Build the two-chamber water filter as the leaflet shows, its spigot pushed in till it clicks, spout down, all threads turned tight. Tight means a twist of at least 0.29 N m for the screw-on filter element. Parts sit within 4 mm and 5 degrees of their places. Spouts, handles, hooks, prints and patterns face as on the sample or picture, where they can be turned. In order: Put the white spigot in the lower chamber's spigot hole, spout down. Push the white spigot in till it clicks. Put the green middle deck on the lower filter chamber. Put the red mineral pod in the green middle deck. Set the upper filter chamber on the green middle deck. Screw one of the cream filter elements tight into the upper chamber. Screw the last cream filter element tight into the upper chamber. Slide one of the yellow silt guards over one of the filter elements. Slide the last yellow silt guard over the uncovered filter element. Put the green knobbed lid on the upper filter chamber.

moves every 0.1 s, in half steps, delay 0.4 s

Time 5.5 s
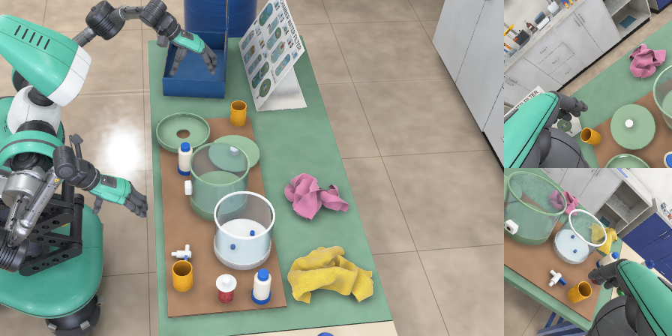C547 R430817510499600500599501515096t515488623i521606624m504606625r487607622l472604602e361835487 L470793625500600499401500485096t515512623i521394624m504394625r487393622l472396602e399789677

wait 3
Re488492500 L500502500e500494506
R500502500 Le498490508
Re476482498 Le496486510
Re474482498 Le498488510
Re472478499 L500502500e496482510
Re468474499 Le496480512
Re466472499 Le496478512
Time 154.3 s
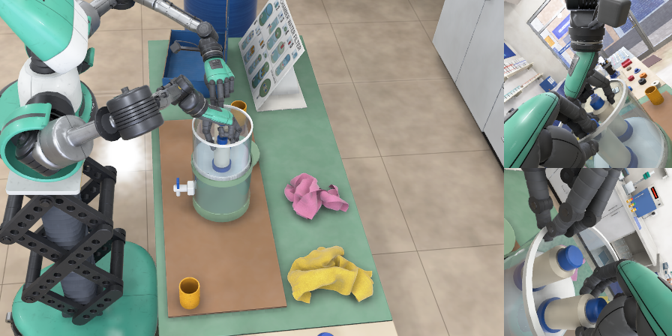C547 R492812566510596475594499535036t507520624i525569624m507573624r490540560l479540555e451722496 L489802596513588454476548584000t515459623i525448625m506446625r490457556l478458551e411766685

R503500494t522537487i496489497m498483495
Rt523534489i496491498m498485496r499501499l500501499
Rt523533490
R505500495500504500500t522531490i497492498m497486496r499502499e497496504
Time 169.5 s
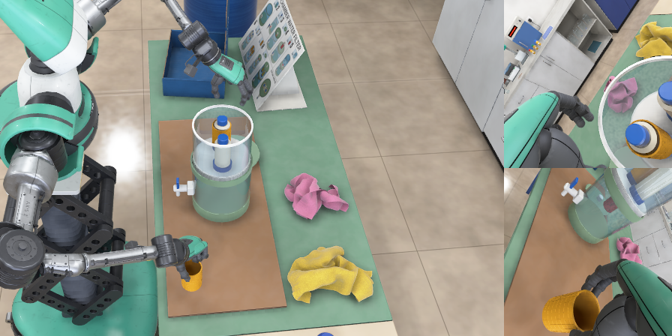C547 R477844494518598494530500595049t515514624i524578625m506578625r490541558l478541553e395768434 L501794601502599511403499522060t515491624i524416626m506416625r491461564l478460559e428746671

R521410568502530500500i499494499 L500614535496512501500
R523410571502530500500t501510499m500495499 L497616528494512501500e492542509
R523410571502530500500t500508499i500495499 L496618526494512501500e493540507
R523410571502530500500t500507499i500496499m500496499 L496618526496512501500e497538504
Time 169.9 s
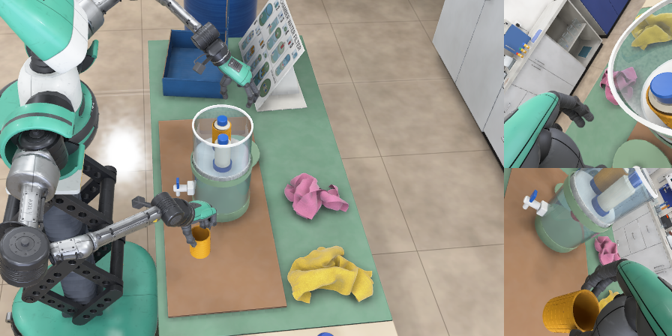C547 R482826507517598491545501589048t515515624i524578626m506578625r490542557l478541552e402766435 L505813614501600508405499532060t515491624i524416626m506416625r491460565l478460559e422755679

R523408571502530500500i500496500 L496616526496512501500e502540498
R521412570502530500500t501508499 L496614526496512501500e507538495
R523410571502528498500t501511499i499495500m500495499 L498606524494512499500e507536493
R521412572502526500500t501512499 L497590520496510499500e510530491
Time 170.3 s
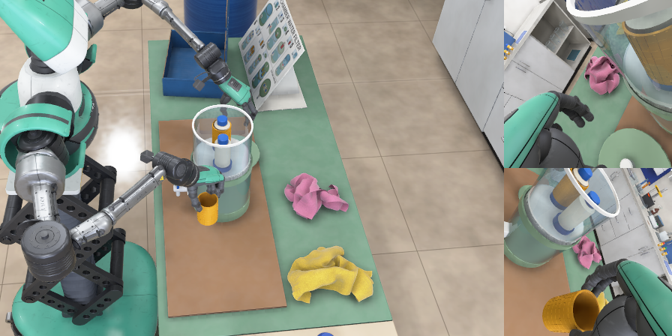C547 R486808521515598488563500578049t515514624i524577625m506578625r490543557l478542552e416762438 L504837620501600504408499540060t515491624i524416626m506416625r491460565l478460559e420764680

R520412574502524500500t500510499 L498562514496508499500
R518420578502526500500m500496499e571436576 L499534508
R515428583500530500500t500509499i500496499 L499514506
R510446587500532500500t500508499
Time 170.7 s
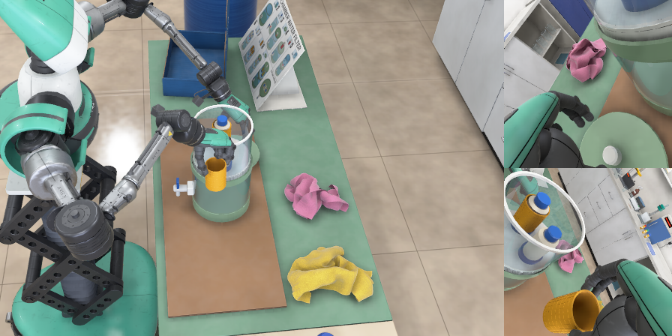C547 R490791535512598485577500564048t515514624i524578626m506578625r490543557l478542552e433753448 L504859624500600501412500547060t515491624i524416626m506416625r491460565l478460559e422771679

R504470590500534500500 L500498500
R499504583500534500500t501509499
R497534570500530500500t501511499i499495500m500495499
R496548548502524500500t501512499
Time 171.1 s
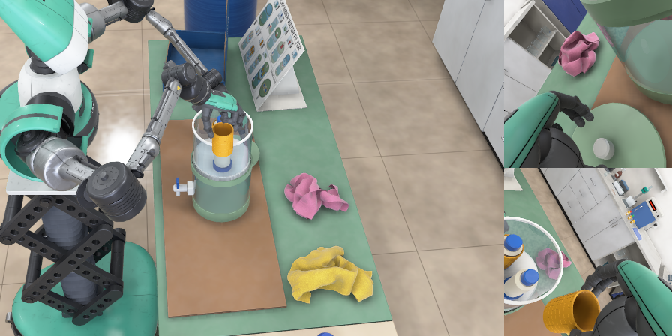C547 R494777551509598483588500547048t515514624i524578625m506578625r490543557l478542552e447741465 L504864625500600500413500549060t515491624i524416626m506416625r491460565l478460559e423773678

R498544522502516500500i499494500e513500531
R499530504500508498500t501511499r500501499e504500511
R498512498t500509499i500495499l500500499
R498504498500500500500t500508499m500496499
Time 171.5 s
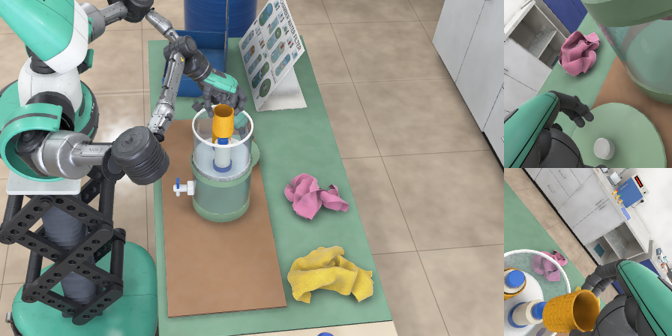C547 R493781565505598481596501527048t515514624i524578625m506578625r490543557l478542552e455737481 L504864625500600500413500549060t515491624i524416626m506416625r491460565l478460559e423773678

Rt500507499i500496499l501500500
Rm500497500r500499501l501500501
R500500500t501510500m500496500 L500502502t500497500i500502500m500503500
R502512502498500502500t501512499i499495500m500495499 L502512502t500495500i500504500m500505500
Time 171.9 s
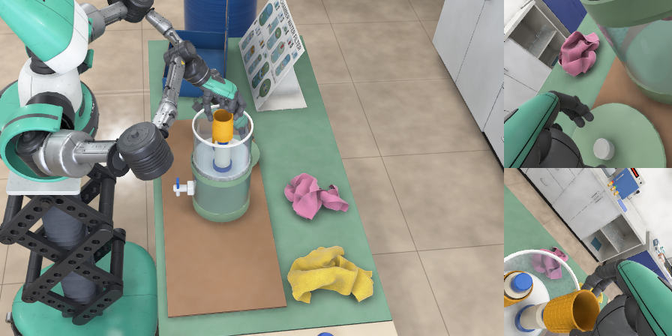C547 R493785565505598481597500523048t515514624i524578625m506578625r490543556l478542551e456737483 L504864625500600500413500549060t515491624i524416626m506416625r491460565l478460559e423773678

R503526507497500504500r499500499 L501524504t500495500i500504500m500505500
R503544507t500510499l500500499 L503538507t500495500i500505500m500505500
R502556502t500509499m500496499 L503544507t500496500i500505500
R500560500t500507499i500496499 L502538502t500496500i499502500
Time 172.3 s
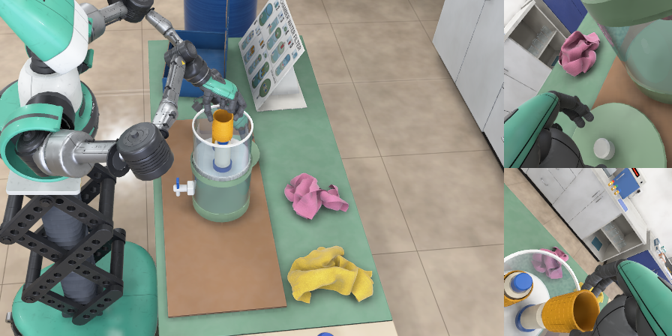C547 R493786566504598481597501523048t515514624i524578625m506578626r490542557l478542552e456738483 L504864625500600500413500549055t515488624i524418626m506419625r491460565l478460559e423773678

R498560498t500506499m500497499r500500501l501500501 L500528500t500499500i500502500m500501500
R498560498i500497500r500500502e507518505 L498516498t500497500i500503500m500502500
R498558500t501509499i499496500m500496499 Lt500501500i500501500m500501500
R500546502t501513499i499494500m500495500 L500498500t500501500
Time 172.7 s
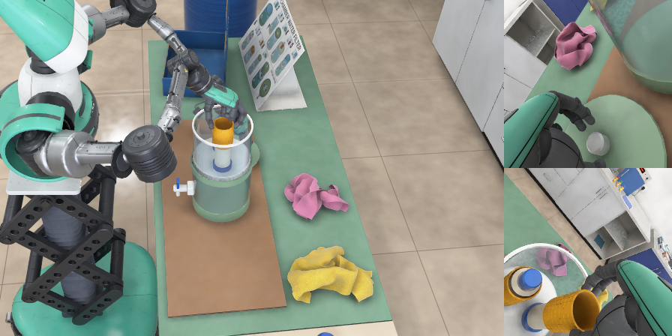C547 R494796566502598480597502523048t515514624i524578626m506578625r490542556l478542551e458742484 L505872627500600500413500549045t515483624i524423626m506423625r491460565l478460559e425777676

R500536500i499494499m500494499r500500499 Lt500501500m500499500
R500524500t501511499l500500499
R500520500t500509499i500495499m500495499r500501498
Rt500507499m500496499r500501499
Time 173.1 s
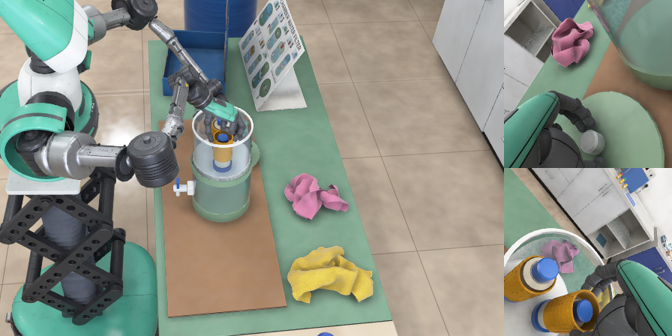C547 R493808566502598480597502523048t515514624i524578626m506578625r490542558l479542552e460746485 L504874626500600500413500549043t515482624i524425626m506425625r491460565l478460559e425778675

R500504500i500496500l500500501
Rt500507500i499497500m500497500r500499501
Rt501509500
Rt501509499i499496499 L500500500
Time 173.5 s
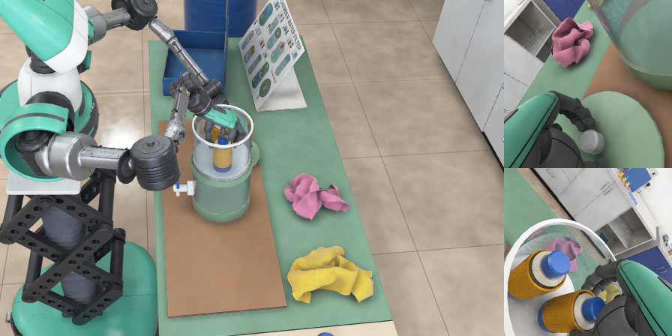C547 R493812566502598481597502523048t515514624i524578625m506578625r490543556l478542551e460748485 L504874626500600500413500549044t515483624i524424626m506424625r491460565l478460559e425778675

R500498498498500500500t500504500i500498500m500498500 Lt500494500i500506500m500505500
Rt500499500i501500500m500499500r500501499 Lt500489500i500512500m500511500
R500498500t500498500i500501500m500501500 Lt500488500i500508500m500512500
R500496500t500498500i500502500m500502500 Lt500495499i500503499m500502499
Rt500498500i500502500m500503500 Lt501491497i499505498m500503498r499500498l501500498
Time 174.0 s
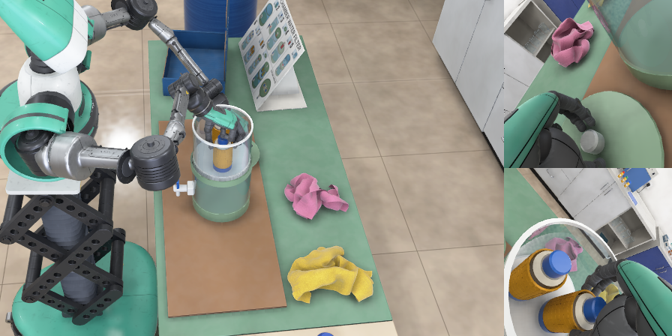C547 R493812566503598481597502523049t515514624i524578625m506578626r490542557l478542552e460748485 L504874627500600500413500549043t515483624i524424626m506424625r491460565l478460559e425778675

R500496500t500497500i500503500m500503500 Lt501485495i499508497m500506497r500500497
R500488500i500504500m500504500r500499502l501498502 Lt501488497i499507498m500506498r500500497l501500497
R498474500t500499500m500503499r500497504l500499503 Lt501492498i499506499m500504499r500500497
R498456500r500498506l501497504 L500488500r500500497l500500498
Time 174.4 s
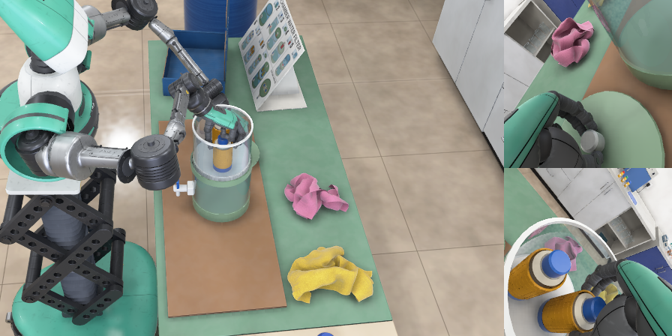C547 R493811566503598480597502524053t515512625i524580625m506580626r490543557l478542552e460748485 L504875626500600500413500549026t515473624i524433625m506432625r490460565l478460559e425778675

R498440500502500500500r500500504l501498503e490474496 L500472500r500500497l500500498
R500430486506500501500r500500504l501499503e482472475 L500444500t501491498r500500497l500499498
R502430462510500502500r500500502e472480447 L498416500e483458519
R505448430514500502500r500500502e461500417 L496394497t501489497i499507498m500505498r500499498l500499498
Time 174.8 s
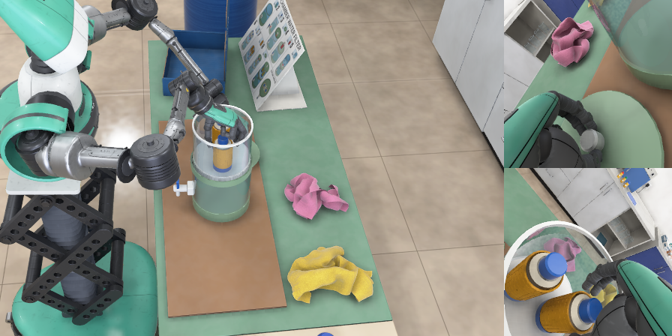C547 R493808566503598480597502523059t515509625i524584625m506584625r490541560l478540554e460746485 L504875626500600500413500549023t515472624i524434625m506433624r490460562l479460556e425778675

R508480400516500503500r500500502l500500501e447524392 L495384495t501487497l500499498
R510506380516500503500l500500501e430538381 L495382493t501486496i499508498m500506498r500499498
R510516374512500500500e419542387 L497380493r499499499l500499498
R510516378510500500500l500501501 L497380495t501485496i499509498m500507498r499499499
